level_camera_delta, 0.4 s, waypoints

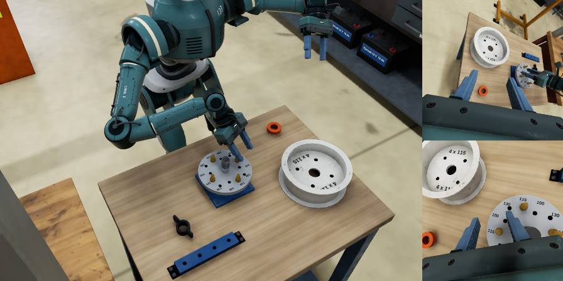R 109 1005 850, 47 83 -29, -56 3 -83, 50. L 349 817 1110, -1 69 -72, -87 -36 -34, 56. Base. Camera 1137, 0 75 67, 100 0 0

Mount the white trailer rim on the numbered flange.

R592496455510520493501 L548610387514481496494 B500500500
